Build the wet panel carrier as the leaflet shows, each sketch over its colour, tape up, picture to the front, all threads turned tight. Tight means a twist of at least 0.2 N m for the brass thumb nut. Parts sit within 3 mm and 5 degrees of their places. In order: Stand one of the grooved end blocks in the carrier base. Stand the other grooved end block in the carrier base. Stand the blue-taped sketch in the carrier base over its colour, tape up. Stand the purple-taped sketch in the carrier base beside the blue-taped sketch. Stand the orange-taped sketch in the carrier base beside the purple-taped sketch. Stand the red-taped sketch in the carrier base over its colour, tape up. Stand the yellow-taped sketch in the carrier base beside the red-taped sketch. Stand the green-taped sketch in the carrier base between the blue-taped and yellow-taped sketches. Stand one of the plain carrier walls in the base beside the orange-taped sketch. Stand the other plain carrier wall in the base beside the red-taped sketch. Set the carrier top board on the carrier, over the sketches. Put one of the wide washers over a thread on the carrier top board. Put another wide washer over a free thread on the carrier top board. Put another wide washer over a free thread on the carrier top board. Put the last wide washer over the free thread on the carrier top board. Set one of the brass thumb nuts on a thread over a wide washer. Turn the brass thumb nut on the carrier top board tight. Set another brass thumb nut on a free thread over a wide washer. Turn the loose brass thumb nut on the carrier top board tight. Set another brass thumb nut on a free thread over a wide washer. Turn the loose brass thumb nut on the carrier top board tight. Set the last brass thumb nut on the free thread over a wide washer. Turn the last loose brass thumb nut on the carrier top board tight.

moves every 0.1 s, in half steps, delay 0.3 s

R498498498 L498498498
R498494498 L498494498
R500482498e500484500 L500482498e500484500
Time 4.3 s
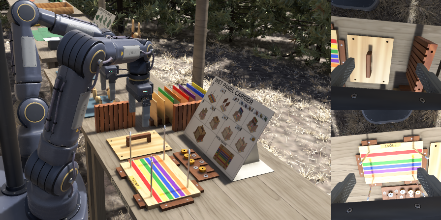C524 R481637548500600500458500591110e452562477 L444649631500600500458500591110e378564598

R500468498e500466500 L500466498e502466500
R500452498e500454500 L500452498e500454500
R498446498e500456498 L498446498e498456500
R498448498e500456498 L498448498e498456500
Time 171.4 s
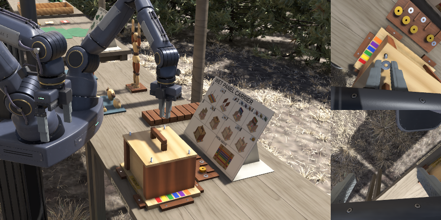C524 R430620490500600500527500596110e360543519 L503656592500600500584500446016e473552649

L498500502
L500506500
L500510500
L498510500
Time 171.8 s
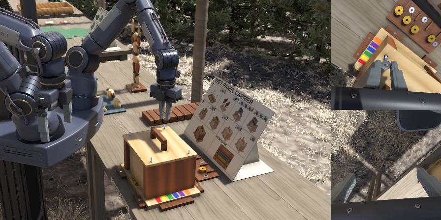C524 R430620490500600500527500596110e359543519 L503658592499600500584500446016e473553648

L498508502500500498500
L498510502
L498510500
L498512500
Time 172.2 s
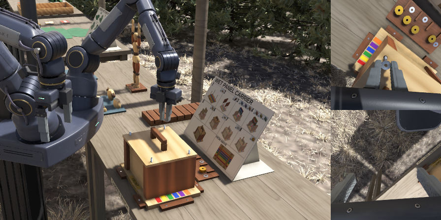C524 R430620490500600500527500596110e359543519 L503659592499600500584500446016e474554648

L498510502
L498510502
L498508502
L498508502
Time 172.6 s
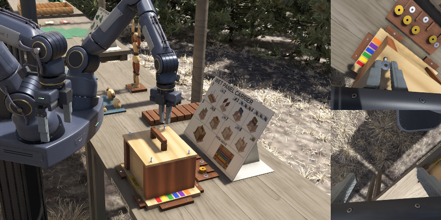C524 R430620490500600500527500596110e359543519 L503662592500600500584500446016e475554647

L498506502
L498506502
L498506500
L498508500
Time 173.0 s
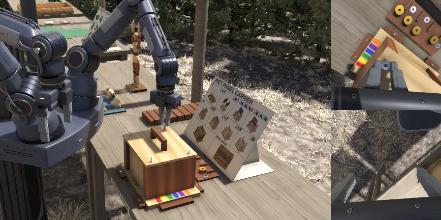C524 R430620490500600500527500596110e359543519 L503664592500600500584500446016e476555646

L498496502
hold
hold
hold
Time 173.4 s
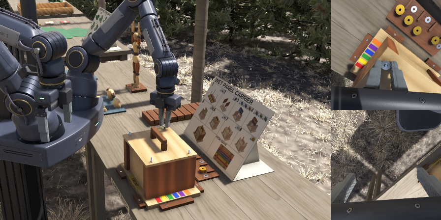C524 R430620490500600500527500596110e359543519 L503665592500600500584500446016e476556646

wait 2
L498500500
hold
L500500500
L500502500
L498504500
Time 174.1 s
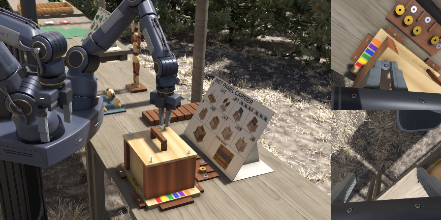C524 R430620490500600500527500596110e359543519 L503664592500600500584500446016e476555646

L498506502
L498508502
L498510502
L498510502
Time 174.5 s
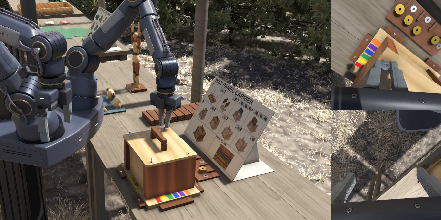C524 R430620490500600500527500596110e359543519 L503665592500600500584500446016e476556646

L498508502
L498506502
hold
hold
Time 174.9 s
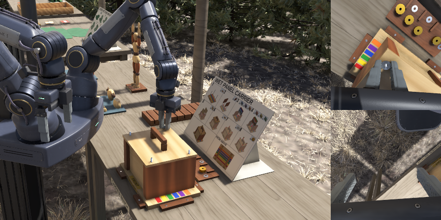C524 R430620490500600500527500596110e359543519 L503667592500600500584500446016e477557645

hold
hold
L500500500
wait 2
L498502500500500500500
hold
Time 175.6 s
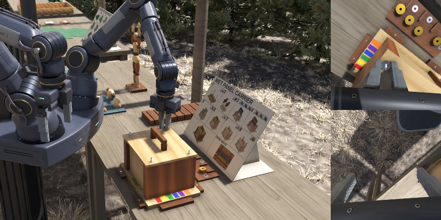C524 R430620490500600500527500596110e359543519 L503668592500600500584500446016e478557645

L498498502
hold
hold
hold
hold
hold
L500500500500500500510
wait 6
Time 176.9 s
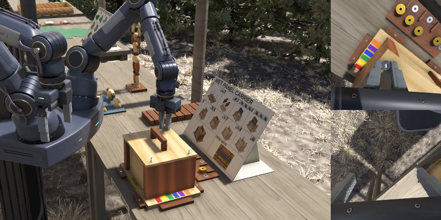C524 R430620490500600500527500596110e359543519 L503668592500600500584500446016e478557644

hold
L498486502
L500470500
L510450493500506500500
L527442484500512500489
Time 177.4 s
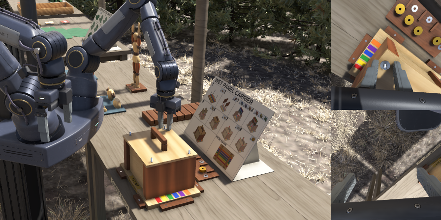C524 R430620490500600500527500596110e359543519 L503668592500600500584500446026e478557644

L558470466500524500500
L581510450500536500500
L594532443500542500500
L598538441500542498500
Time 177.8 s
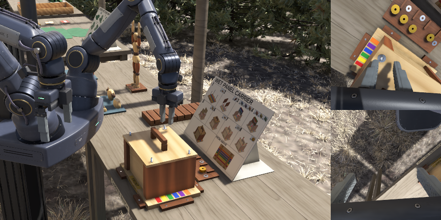C524 R430620490500600500527500596110e359543519 L505661591500600500583500444026e476555646

L592548445500540498500
L583562450498538498500
L569580459498532498500
L558596466500526498500
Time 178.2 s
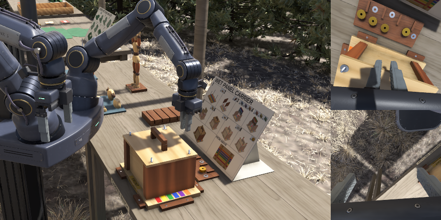C524 R430620490500600500527500596110e359543519 L525664579499600501563501423015e487569637

L536596477500518498500
L519590489
L508566497498504498500
L502544500
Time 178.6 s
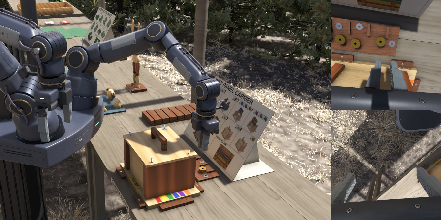C524 R430620490500600500527500596110e359543519 L539677571499600500546501411015e496589626

L500518500
hold
L500498502
hold
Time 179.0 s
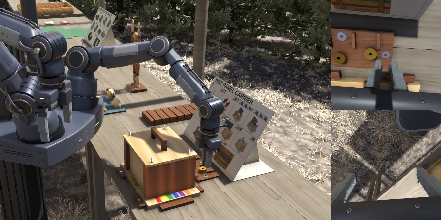C524 R430620490500600500527500596110e359543519 L543693568499600500539500408015e498600622

L498500502
L498508502500502498500
L498520502500506498500
L498532502500508500500
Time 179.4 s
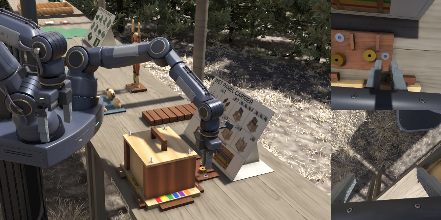C524 R430620490500600500527500596110e359543519 L543695568500600500539500408015e498600621

L500536504500508500500
L500532504
L500522502500502500508
L498512502
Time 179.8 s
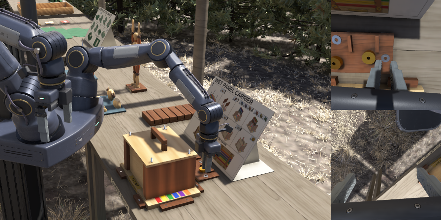C524 R430620490500600500527500596110e359543519 L543699568500600500536500407015e498603621

hold
hold
hold
hold
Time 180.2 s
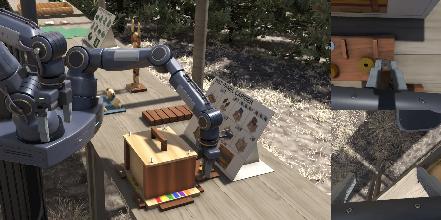C524 R430620490500600500527500596110e359543519 L543704568500600500534500406015e499606620

hold
hold
hold
L498500502
L498504502
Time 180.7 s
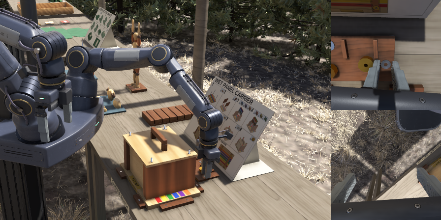C524 R430620490500600500527500596110e359543519 L543704568500600500534500406023e499606620

L498506502
L500506502
hold
hold
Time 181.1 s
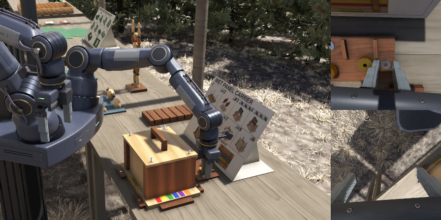C524 R430620490500600500527500596110e359543519 L543705568500600500534500406023e499607620

hold
L498502502500500500477
hold
hold
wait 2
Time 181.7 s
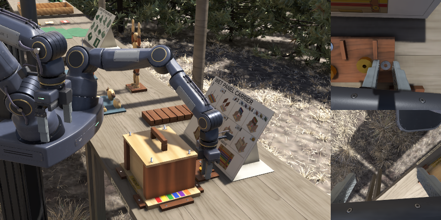C524 R430620490500600500527500596110e359543519 L543705568500600500534500406023e499607620

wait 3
L498490502
L498474502
L498446500
L498424500
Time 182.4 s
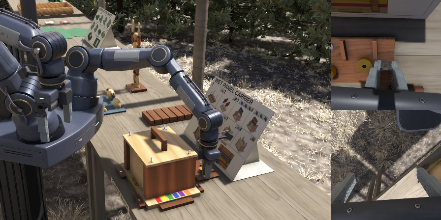C524 R430620490500600500527500596110e359543519 L543705568500600500534500406017e499607620

L494414496500496500500
L489408493500494500500
L483404483500490500500e486448505
L476406476500484500500
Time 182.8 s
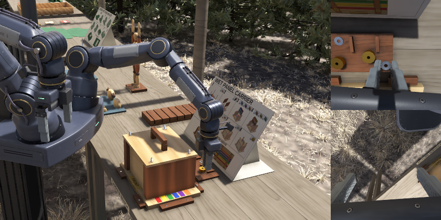C524 R430620490500600500527500596110e359543519 L543694568500600500534500406017e498600622

L465406462500478500500
L457412453500472500500
L450416443500466500500
L446422440500462502500
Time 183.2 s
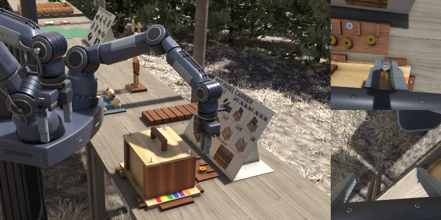C524 R430620490500600500527500596110e359543519 L539674564501600500543500410017e495589623

L448442444500464502500
L455468453500470500500
L474498474500484500500
L489516493500494500500
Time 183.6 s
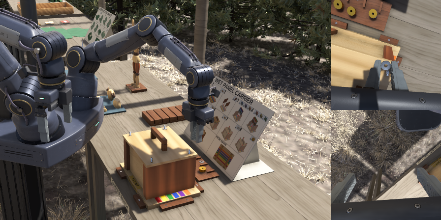C524 R430620490500600500527500596110e359543519 L529657551500600500564500423017e489579616

L500518502
hold
hold
hold
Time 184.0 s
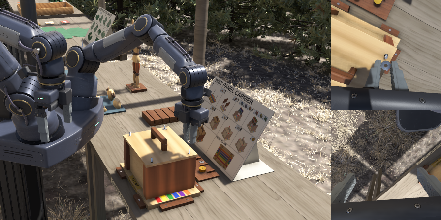C524 R430620490500600500527500596110e359543519 L524657546500600501572500431017e486577611

hold
L498498504
hold
hold
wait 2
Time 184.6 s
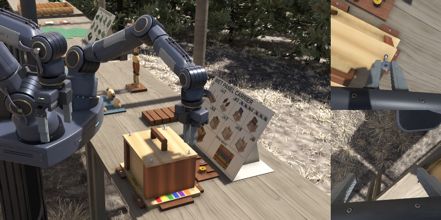C524 R430620490500600500527500596110e359543519 L524658546500600501572500431017e486578611

L498504502
L498508502
L498510504
L500510504
L498510502
L498510500
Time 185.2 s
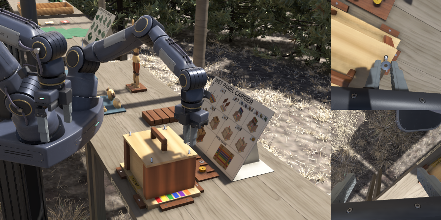C524 R430620490500600500527500596110e359543519 L524659546500600500572500431017e486578611

L498510502
L498510502
L498510502
L498510502
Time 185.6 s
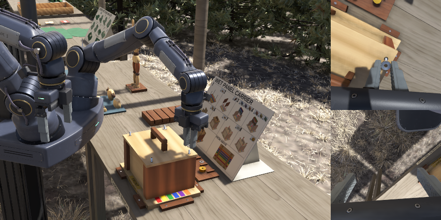C524 R430620490500600500527500596110e359543519 L524661546500600501572500431017e487579611

L498508502
L498506502
L498504502
L498504504
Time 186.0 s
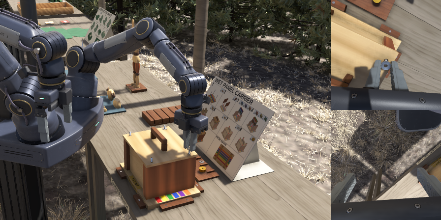C524 R430620490500600500527500596110e359543519 L524664546500600501572500431017e487580611

L500506504
L500510502
L498510502
L498510502
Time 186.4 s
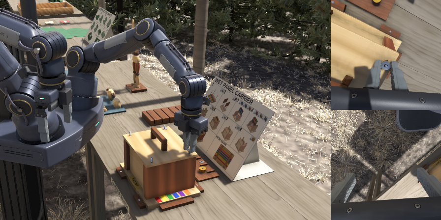C524 R430620490500600500527500596110e359543519 L524665546500600500572500431017e487580611

L498508502
L498506502
hold
hold
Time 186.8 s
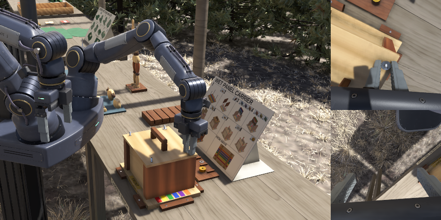C524 R430620490500600500527500596110e359543519 L524667546500600500572500431017e488581610

L500500504500500500510
L500500504500500500508
hold
L498500502
hold
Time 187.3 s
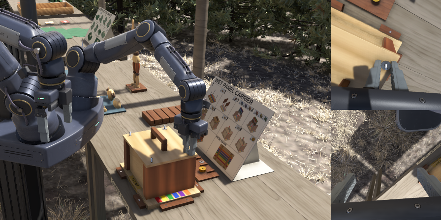C524 R430620490500600500527500596110e359543519 L524668546500600500572500431017e488582610

hold
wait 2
L498488502
L498472504
L501448516500492500500
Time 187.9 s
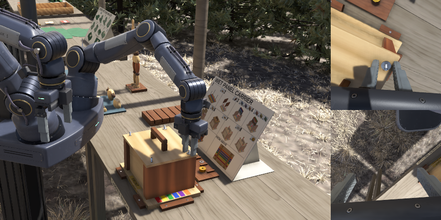C524 R430620490500600500527500596110e359543519 L524668546500600500572500431025e488582610

L504438534500480500490
L511462569500460500500
L515498601500442500500
L518522617500432500500
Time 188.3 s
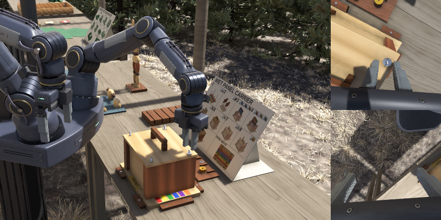C524 R430620490500600500527500596110e359543519 L524663547500600501573500432025e487579612

L518526619500430500500
L516528617500430500500e499478568
L516530617500430500500
L516542613500432500500
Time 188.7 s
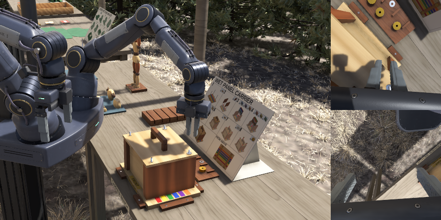C524 R430620490500600500527500596110e359543519 L528661569500600500595500470015e486570624

L516554607500438500500
L512572587500448500500
L511588571500458500500
L507594548500472500500
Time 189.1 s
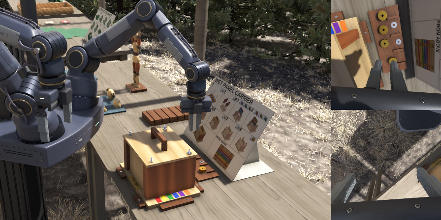C524 R430620490500600500527500596110e359543519 L531669592500600500598500519015e486566637

L504590530500484500500
L501566512500492498500
L498540504
L498516500
